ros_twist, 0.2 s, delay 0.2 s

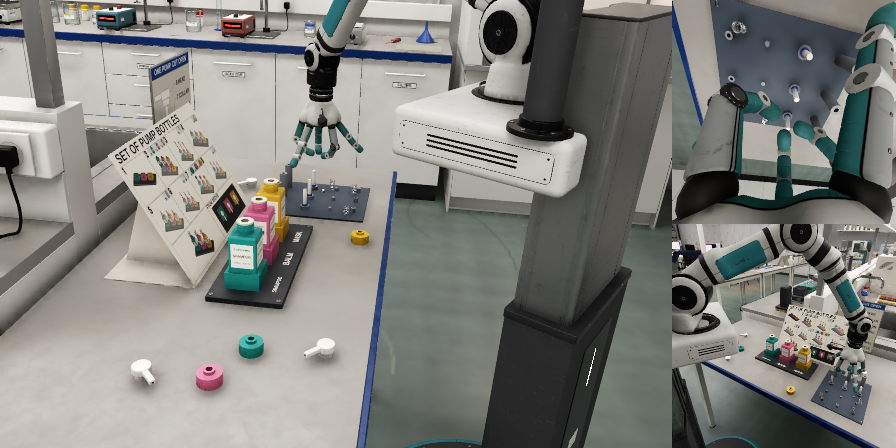R 629 -162 121, 0 1 -100, 98 -19 0, 23, tips 0 -19 133, 109 -35 133, 11 16 133, -11 16 132, -109 -35 132. Base. Camera -357 1007 633, 56 -71 -42, -77 -63 4

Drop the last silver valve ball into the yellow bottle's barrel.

twist: {linear: {x: 0.024, y: -0.065, z: -0.138}, angular: {x: -0.01, y: 0.01, z: 0.53}}
gripper: {position: 0.023}
thumb: {thumb_x: 0.000, thumb_y: 0.000, thumb_z: 0.000}
index: {index_x: 0.000, index_y: 0.000, index_z: 0.000}
middle: {middle_x: 0.000, middle_y: 0.000, middle_z: 0.000}
ring: {ring_x: 0.000, ring_y: 0.000, ring_z: 0.000}
little: {little_x: 0.000, little_y: 0.000, little_z: 0.000}
cmd_vel: {linear: {x: 0.000, y: 0.000}, angular: {z: 0.00}}
